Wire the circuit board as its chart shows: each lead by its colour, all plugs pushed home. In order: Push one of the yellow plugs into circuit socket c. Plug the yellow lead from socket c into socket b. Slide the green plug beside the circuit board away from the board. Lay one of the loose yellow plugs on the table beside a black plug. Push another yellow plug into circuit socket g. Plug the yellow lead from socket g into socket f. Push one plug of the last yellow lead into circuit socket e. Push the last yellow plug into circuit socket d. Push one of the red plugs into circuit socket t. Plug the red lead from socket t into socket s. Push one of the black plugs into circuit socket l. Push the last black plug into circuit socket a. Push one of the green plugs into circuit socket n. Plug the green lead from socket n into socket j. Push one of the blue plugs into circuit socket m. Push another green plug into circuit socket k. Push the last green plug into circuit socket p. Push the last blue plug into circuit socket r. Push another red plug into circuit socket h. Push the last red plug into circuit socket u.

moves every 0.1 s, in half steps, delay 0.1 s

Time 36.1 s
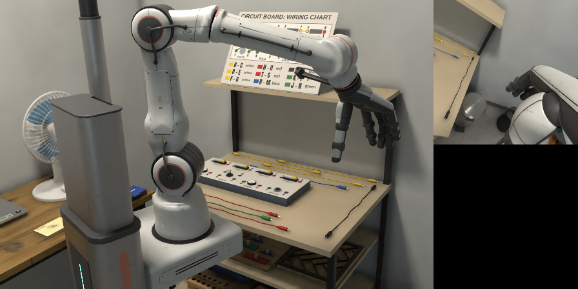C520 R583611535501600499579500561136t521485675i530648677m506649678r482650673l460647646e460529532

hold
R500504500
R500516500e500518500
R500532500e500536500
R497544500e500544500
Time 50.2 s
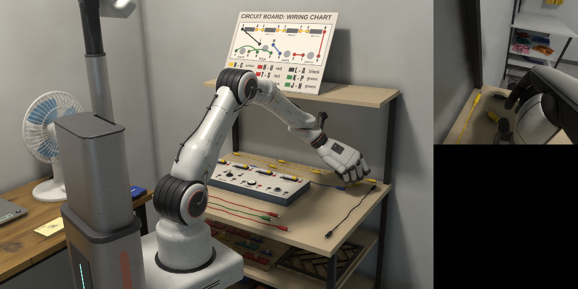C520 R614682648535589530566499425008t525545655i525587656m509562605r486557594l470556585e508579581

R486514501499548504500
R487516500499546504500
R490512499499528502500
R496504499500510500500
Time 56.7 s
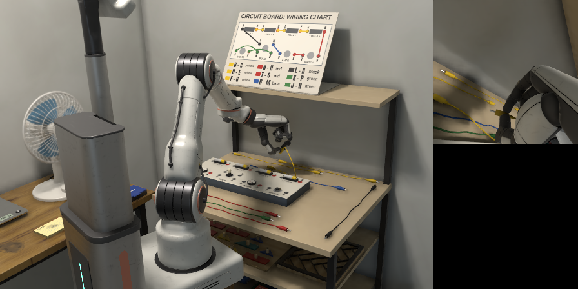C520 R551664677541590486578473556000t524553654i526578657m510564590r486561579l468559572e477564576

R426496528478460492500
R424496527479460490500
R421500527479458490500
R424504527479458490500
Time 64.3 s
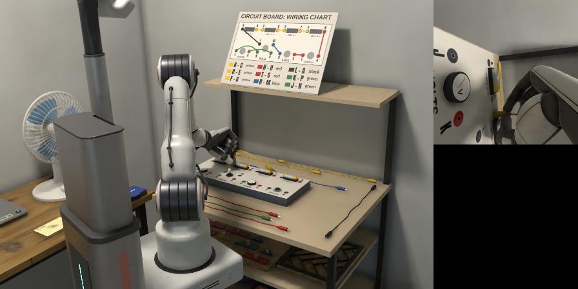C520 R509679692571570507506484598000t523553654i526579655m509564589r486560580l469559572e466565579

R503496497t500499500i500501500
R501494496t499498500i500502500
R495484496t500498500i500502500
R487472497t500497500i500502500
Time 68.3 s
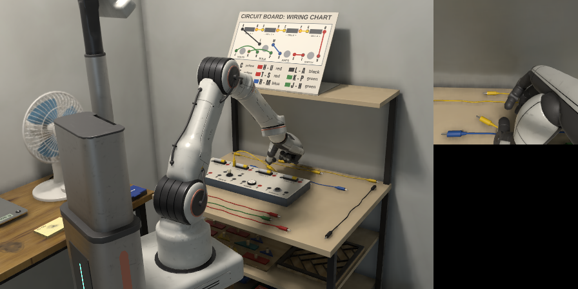C520 R551681693477588542585498552007t524546655i525587657m509562605r486557594l470555584e494567574

R490506497500510500500
R494500498500506500500
R497500497500504500500
hold
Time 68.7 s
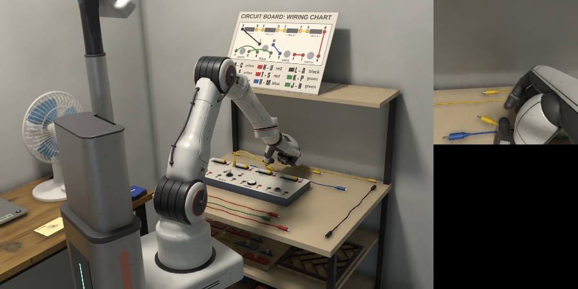C520 R549683692480587544589498546007t524546655i525587657m509562605r486557594l470555584e493567575

hold
hold
hold
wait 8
R495502496497508500500
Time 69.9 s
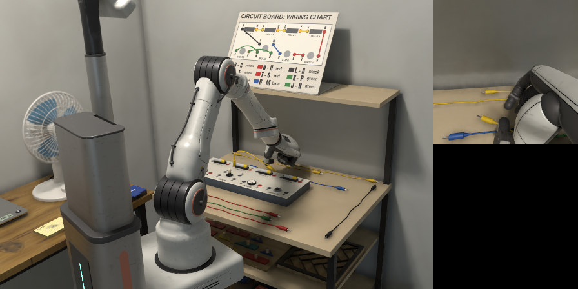C520 R549683692480588544589498546007t524546655i525587657m509562605r486557594l470555584e493567575

R490510494492522501500
R488512495489524501500
R490510494
R491508492493508502500
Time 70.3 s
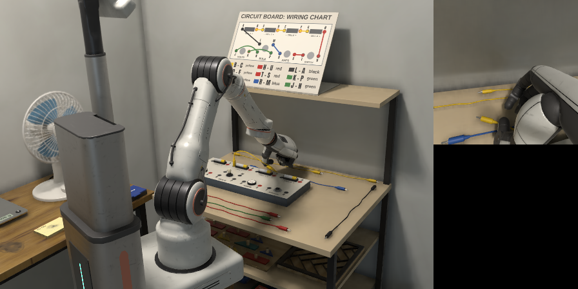C520 R548685692485589542594499534007t524546655i525587657m509562605r486557594l470555584e490567576

hold
R500498497
R496502507500496500500t500501500i500499500
R491508526500488500500t500504499i500497499m500500499r500500498l500500499
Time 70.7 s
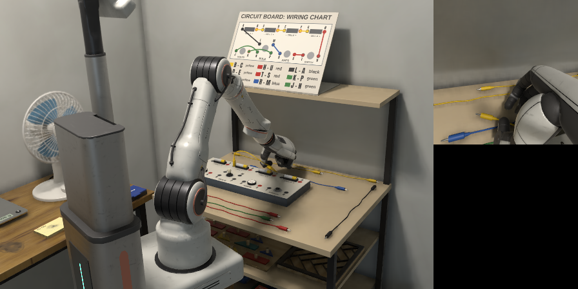C520 R548685693485590542594500535007t524546655i525587657m509562605r486557594l470555584e490567577

R488516535500484500500t500501500i500499500m499500501r500500499l501500500
R488524532500482500500t501503499i501497499m500500499r500500498l500500499
R493522520503486500500t500499500i500499500m500500501r500500501l500500501
R498520509i499500500m500500501
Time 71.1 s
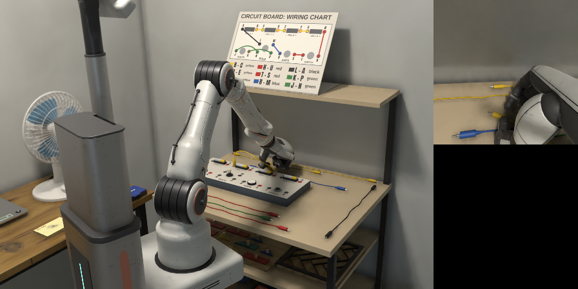C520 R545691699480590539589500545003t525549654i526585656m509562604r486557593l470555584e493572582

R502518501t500499501
R501512498
R501506498
R498504499500500500500
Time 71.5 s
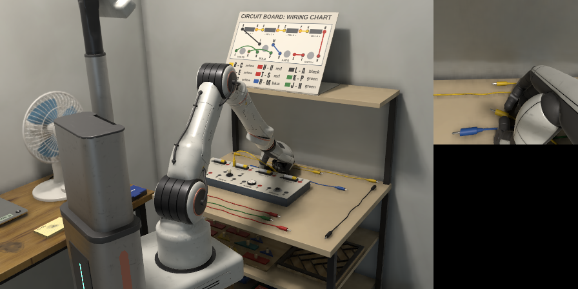C520 R545693700480589540589500546005t525548654i525586656m509562605r486557594l470555585e494573584

hold
Rt499503501i500498501
Rt499505501i500496501
Ri500496500
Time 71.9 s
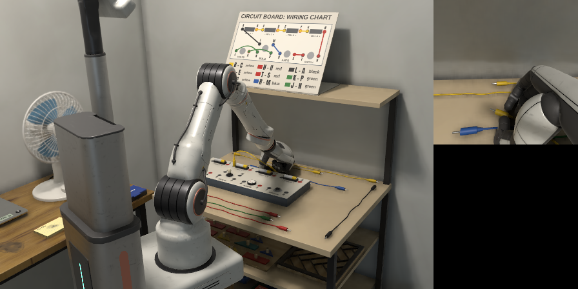C520 R545693700480589540589500546002t525550655i525584657m509562605r486557594l470555585e494573584

Ri501495500
R501504498t499503500i500495500
Ri500500501
R501502498t499501499i500498499m500500499r500500499l501500499
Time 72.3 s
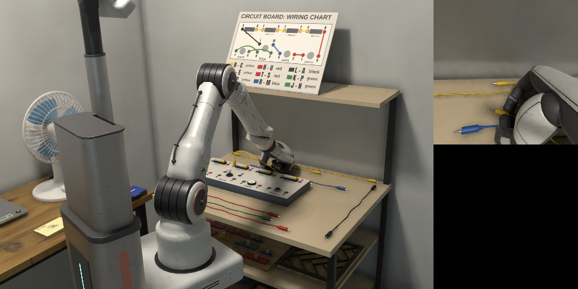C520 R545693700480589540589500546000t525552655i526580657m509562605r486557594l470555585e494573584

R501498498t500505497i501495497m500500496r500500496l501501497
R501492498t500507497i501492496m500499495l501501496
R501484498m500500495r500500496l501501496
R500478497t500504498i501495498m500500495r500500496l501501496
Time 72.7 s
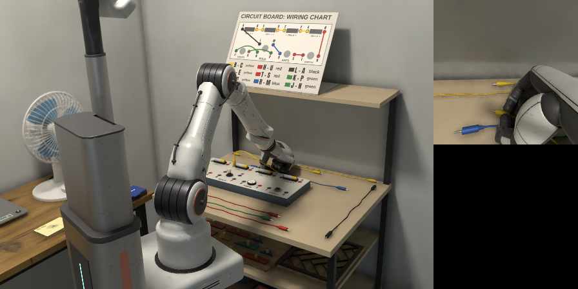C520 R545692700480590540589500546000t524553654i526579656m509561600r486557589l470556580e493573583

R500476497t500502499i500497499m500500495r500500496
R500474497m500500496r500501496l500500497
R500472497m500500496r500501496l500500497
R500476497m500501497l500501497
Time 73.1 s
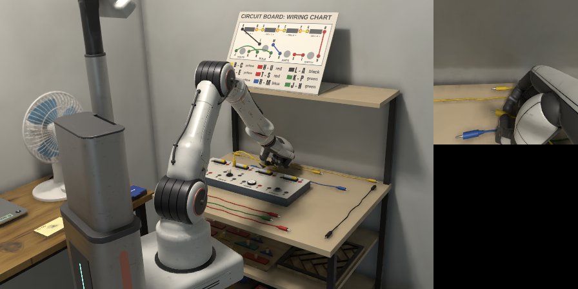C520 R545687700480590540589500546000t524552654i526579656m509562595r486557585l470557576e492571581

R498484499r499502498
hold
hold
hold
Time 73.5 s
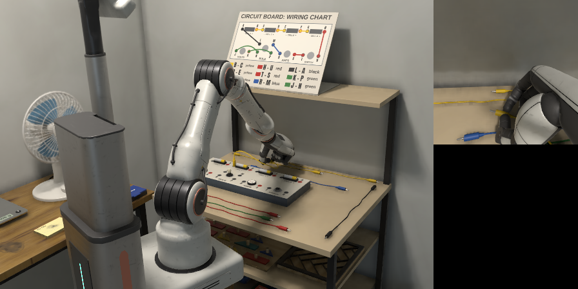C520 R545685700480590539589500546000t524552654i526579656m509562593r486559583l470558575e492570580

hold
hold
hold
hold
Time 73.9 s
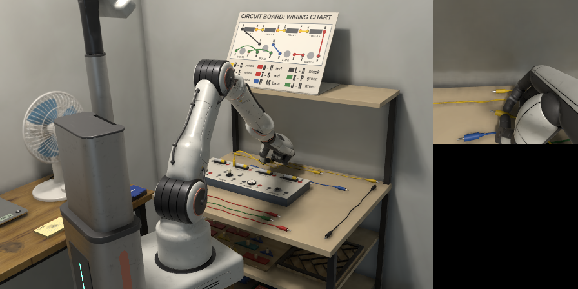C520 R545685700480590539589500546000t524552654i526579656m509562593r486559583l470558575e492570580

hold
hold
R482488503492488488500m500501500r500501499
R461480509485476477500m500501499
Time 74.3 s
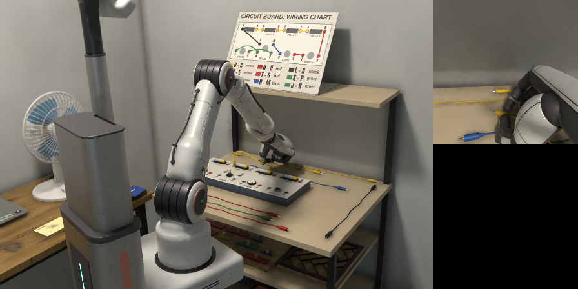C520 R544685700481591537587498549000t524552654i526579656m509563593r486559583l470558575e491570580

R450472512484470470500t501504499
R451474511482470469500
R453472512482468469500
R453470512481468470500i501496498
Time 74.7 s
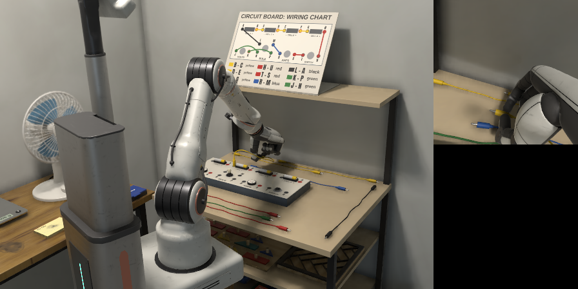C520 R534680702497598521572487568000t524553655i526579657m509563592r486560582l470558574e485568580

R454470513484470470500
R456466515485468469500
R459464514486468467500
R460462516488468468500
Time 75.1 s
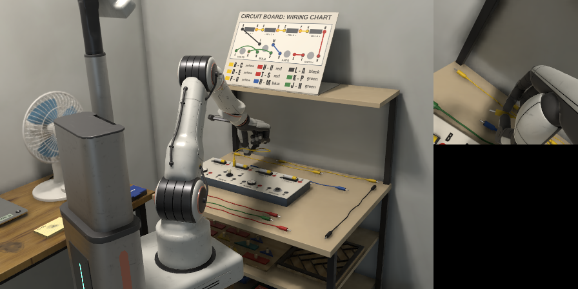C520 R526673705517598511550482585000t525553655i526579657m509563592r486560582l470558574e479566579

R460464510488470468500m500500501
R461464503489470467500
R458470490489470467500
R456480481486470467500
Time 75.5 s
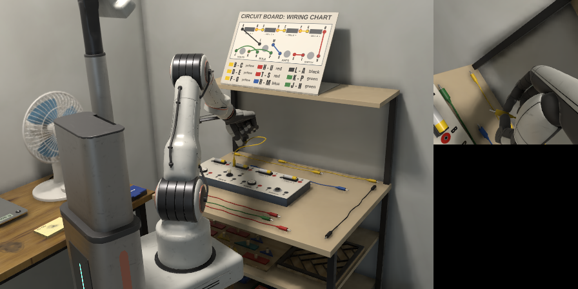C520 R517665705542590508521481596000t525553655i526579657m509563593r486560582l470558574e474564577

R454500474485470469500
R454516471483470467500l500500501
R459530470485470469500m500499501r500500501
R461536472484470470500
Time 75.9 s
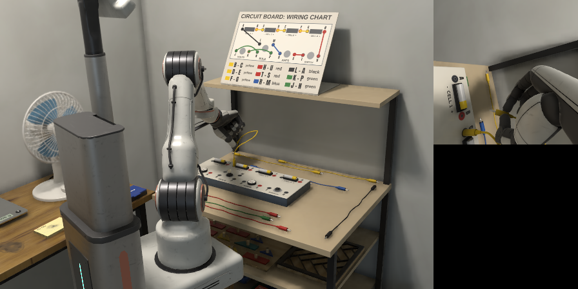C520 R510667701559580510498489599000t525553655i526579657m509563593r486560582l469558575e470562574

R467538474485474474500
R473532479489480480500m500500499r500500499
R486518485494488489500m500501499l501500499
hold
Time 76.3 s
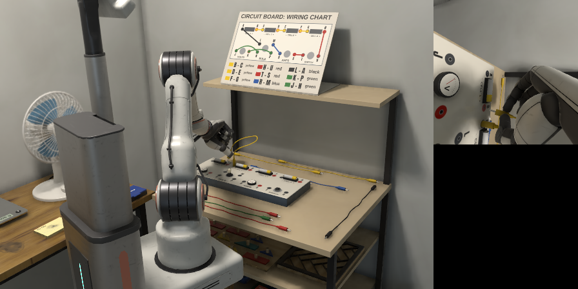C520 R504673697570570514481499598000t525553655i526579656m509563593r486560583l469558575e467562574

hold
R501498498
hold
hold
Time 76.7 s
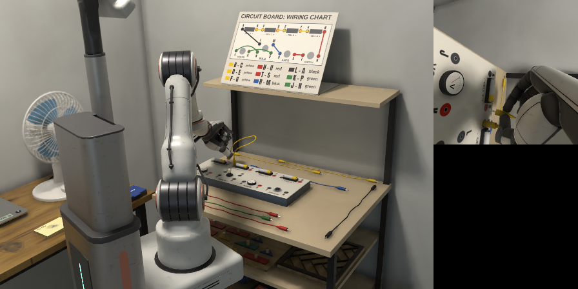C520 R504674697569571514481499598000t525553655i526579656m509563593r486560582l470558575e468562574

hold
hold
hold
hold
R499510502
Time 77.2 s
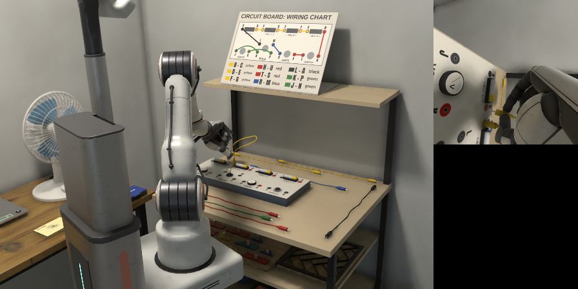C520 R504674697569571513481499598000t525553655i526579656m509563593r486560582l470558575e468562574

R499520507
R503518508
R508506507
R509504505
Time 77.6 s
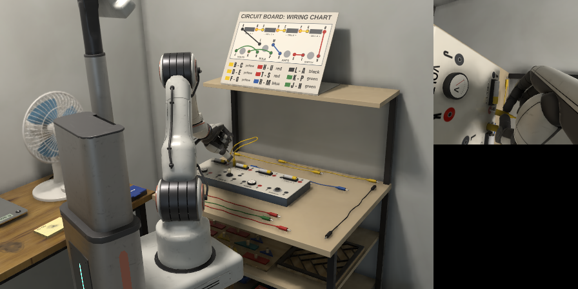C520 R505677699569571513482500598000t524553655i526579656m509563593r486560582l470558575e468564577

R508504507
R500500500
R492496493
R488496490m500500498r499501498l500501499
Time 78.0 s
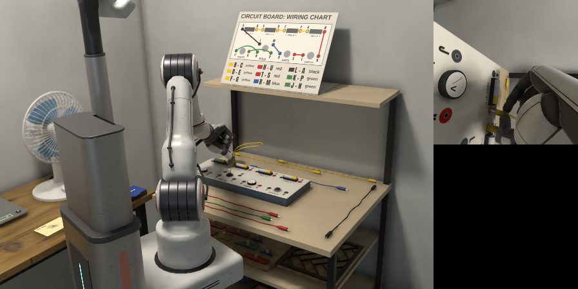C520 R505678699569571513482500598000t524553655i526579656m509563593r486560582l470558575e468564578

R488498492
R490500494t501504498
R491502495t501505498i501495498m500501499r500501499l500500499
R494504495t501506497i501494497m500501499
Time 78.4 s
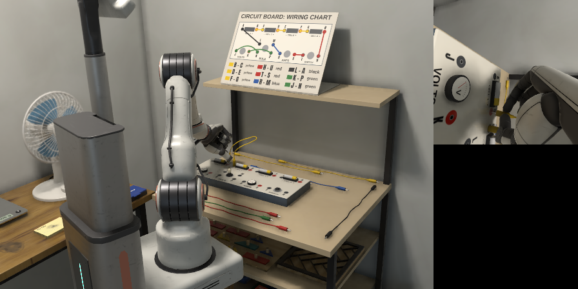C520 R503677698569571514481499598000t524553655i526579656m509563591r485560581l469559573e467564577

Rt501507497i501493497r500501499
R500502497t501508496i501492496m500500499
Rt502509496i502491495
Rr500500499
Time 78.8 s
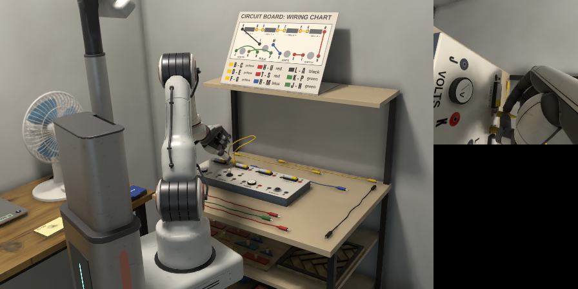C520 R503678698569571514481499598000t524553654i526579657m509564589r486561580l469559573e467564577

hold
hold
R500502497
R500506497t502512494i502488493m500500501r500500501
R498508496t502513494m500499502l501500501
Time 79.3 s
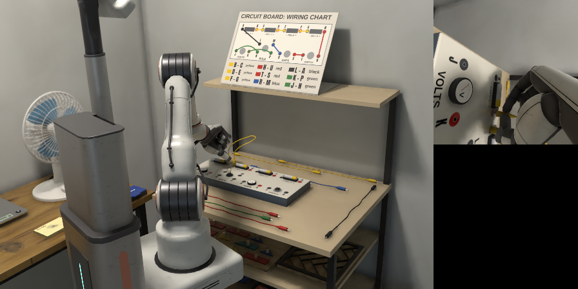C520 R503678698569571514481499598000t524553654i527579657m509564589r486561580l469559573e467564577

Ri502487493m500499503r500499502l501499502
Rt502510496i501490495m500500502
Rt501503498i500496498m500501499r500500499l500500499
R503498497503500500500t500499500i500501500
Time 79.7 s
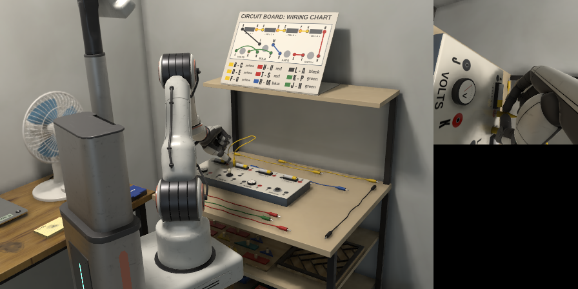C520 R502679698569571514481499598000t523553654i527579657m509563592r486560582l469558574e467564577

R505490497510500501500t500498500i500502500
R508484497519500503500t500498500i500503500m500500499
R508486497520500504500t500497500i500503500
R504494495517500504500
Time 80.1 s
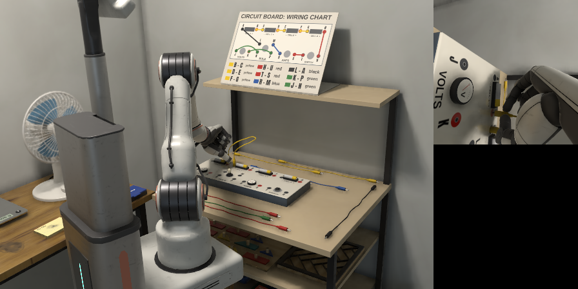C520 R503677698568570521481488598001t524551654i527582657m509564590r486560580l468559573e468563575

R500498497511500502500i500502500m500500501r500500501l500500501
Ri499501500m500498507r500499502l501497503
Rm500497510r500497509l501498507
Rt501504500i499497500m499499514r500497513l502498511
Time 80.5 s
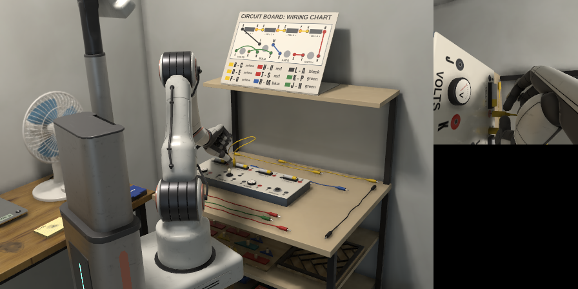C520 R503677698567570525482483597002t524549654i526584657m509562596r486559584l469556576e468563575

Rt501505500i500495500m499500509
Ri500495500
Rt500499500i500499499
Rt501506497i501493496m500500498r500500498l500500498
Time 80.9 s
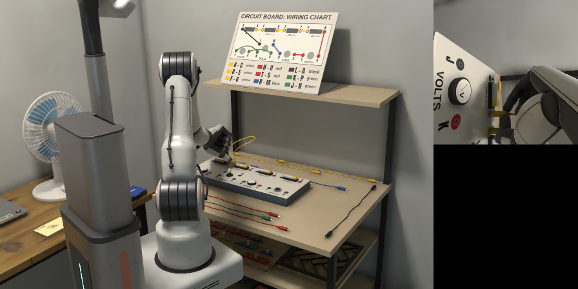C520 R503677698567570525482483597000t524552655i526581658m509562605r486557594l470556585e468563575

Rt502514493i503486492m500500496r500500496l500500496
R501500498t503520490i504482489m500500495r500500496l501500496
R501504498m500500495r500500496l501501496
R501510498t503521489i503483490m500500496r500500496l501501496
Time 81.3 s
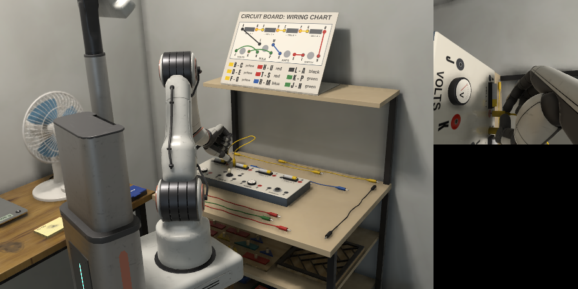C520 R503677698567570525482483597000t524553654i526578655m509562600r486557590l470556581e468563575

R501514498m500500496r500500496
R501518498m500500496r500501496l500501497
R501520498m500500496r500501496l500501497
R503520497t507520489i497483490m500500496r500501496l500501497
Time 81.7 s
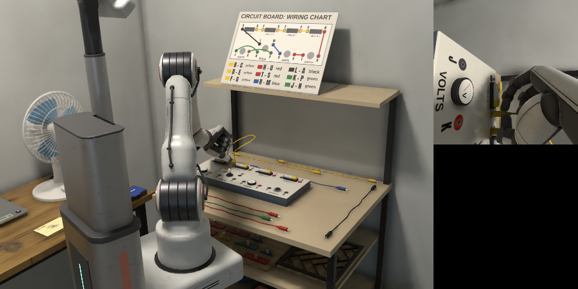C520 R503678698567570525482483597000t521554654i533578656m509562595r486557585l470557576e468563576

R503520497m500501496r499501496l500501497
R504518498
Rt511520490i504483491m500502498r499502498l500501498
hold
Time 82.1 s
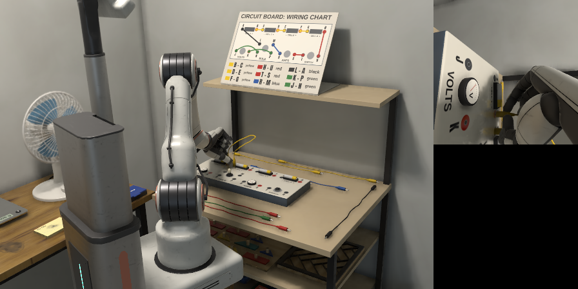C520 R503680698567570525481483597000t519553653i526578655m509563590r486558581l469559573e468564577

hold
R504504498m500500499r500502499
R504498498t508515493i502487494
Rt503505498i501495498m501500500r499500500
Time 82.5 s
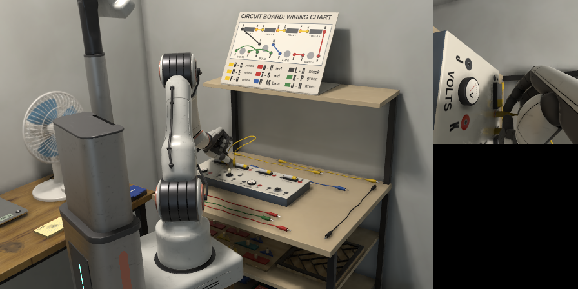C520 R503679698567570525481484597000t520553653i526578656m509564589r486561579l469559572e468564577

R504498501t499500500i500501500m500500501r500499500
Rt499499500
Rt500498500i500502500
R504498498t500498500
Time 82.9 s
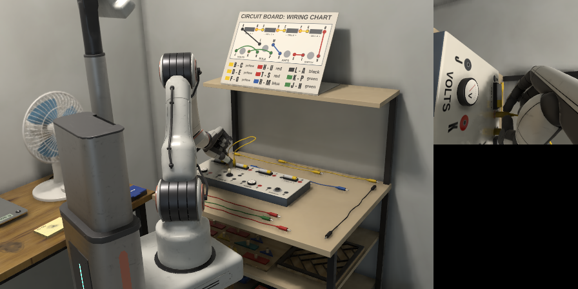C520 R503679698567570525481484597000t519552653i526580656m509564590r486560580l469559572e468564577

hold
Ri500501499
hold
R500494497
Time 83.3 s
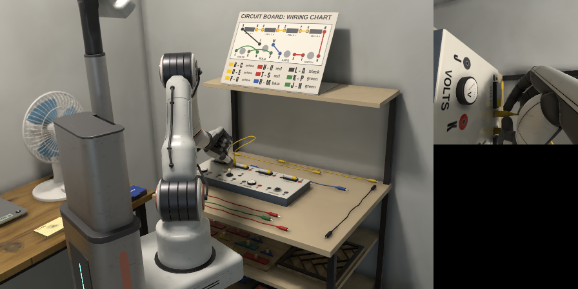C520 R503679698567570525482484597001t519550653i526581655m509564590r486560580l469559572e468564577

R500488497
Rt500501500
hold
Rt502500500i499501501m500498507r500500505l501497503
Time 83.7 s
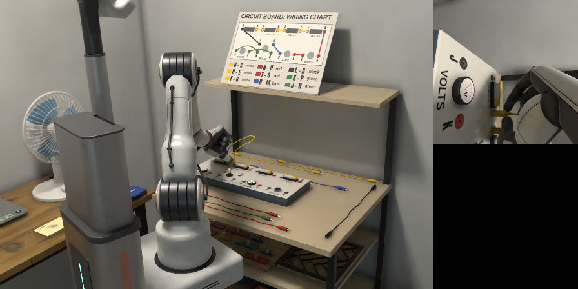C520 R503678698567570525482483597001t519550653i526582655m509564590r486560580l469559572e468563576

Rt505505501i500497502m500498516r500497514l501496513
hold
Rt503499501i500495500r500499508
Rt503507497i501492496m500501500r500501500l500501500
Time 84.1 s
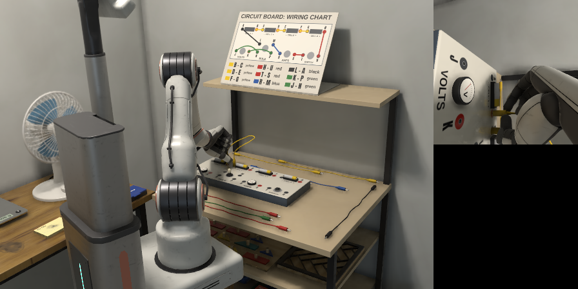C520 R503678698567570525482483597000t523553655i526581658m509561605r486557593l470555584e468563576

Rt504515492i503485491m500500496r500500496l501501497
Rt504522489i504480488m500500495r500500496l501501496
R500502497i504481488m500500495r500500496l501501496
R498508499m500500495r500500496l501501496
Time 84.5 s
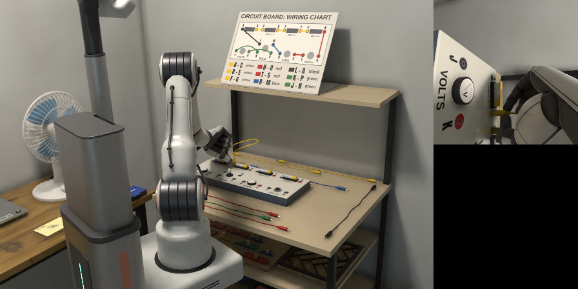C520 R503678698567570525482483597000t523553654i527579656m509562601r486557590l470556581e468563576

R498514499m500500496r500501496
R501518498m500500496r500501496l500501497
R503518497i503482490m500500496r500501496l500501497
R501518496m500500496r499501496l500501497
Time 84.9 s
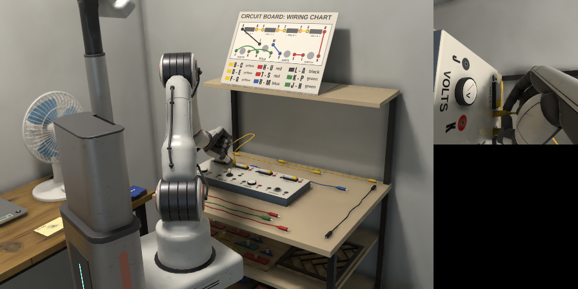C520 R503679698567570525482483597000t521554653i527579655m509562594r486558584l470558576e468564577

R501518496m500500496r499501496l500501497
hold
Rm500502498r500502498l500501498
hold
